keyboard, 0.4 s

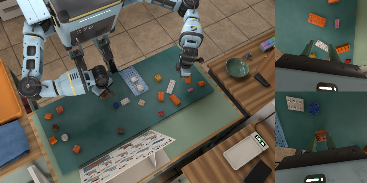R -134 1153 587, 0 100 2, -60 1 -80, 30. L 297 1125 700, 0 100 1, 1 1 -100, 49. Base. Camera 2019, 4 88 47, 100 -4 0

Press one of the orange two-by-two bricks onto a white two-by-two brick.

R> d98 r12 w34 e10 x13
